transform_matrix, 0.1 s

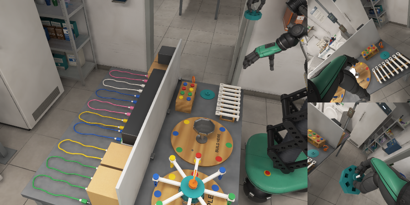R 439 -249 414, 1 0 -100, 100 0 1, 19, tips 15 29 124, 24 64 125, 6 63 125, -11 43 55, -22 42 51. L 398 251 356, 0 0 -100, -100 0 0, 96, tips 15 12 123, 21 -106 124, 4 -106 125, -13 -107 122, -28 -104 102. Base. Camera 575 1302 1023, 22 -69 -68, -95 -30 -1
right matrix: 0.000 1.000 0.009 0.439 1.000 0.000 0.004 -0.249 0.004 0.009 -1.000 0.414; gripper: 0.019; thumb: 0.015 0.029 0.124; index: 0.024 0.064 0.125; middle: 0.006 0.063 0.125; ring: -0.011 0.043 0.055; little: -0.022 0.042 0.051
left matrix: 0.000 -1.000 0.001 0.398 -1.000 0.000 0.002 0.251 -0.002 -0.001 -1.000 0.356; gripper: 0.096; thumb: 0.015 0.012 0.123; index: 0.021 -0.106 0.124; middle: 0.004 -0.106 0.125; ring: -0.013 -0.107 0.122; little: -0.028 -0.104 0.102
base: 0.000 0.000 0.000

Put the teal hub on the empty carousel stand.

right matrix: 0.000 1.000 0.008 0.440 1.000 0.000 0.001 -0.246 0.001 0.008 -1.000 0.415; gripper: 0.004; thumb: 0.019 0.050 0.117; index: 0.023 0.053 0.121; middle: 0.006 0.054 0.121; ring: -0.011 0.044 0.055
left matrix: 0.000 -1.000 0.000 0.399 -1.000 0.000 -0.001 0.253 0.001 0.000 -1.000 0.355
base: 0.005 0.019 0.000
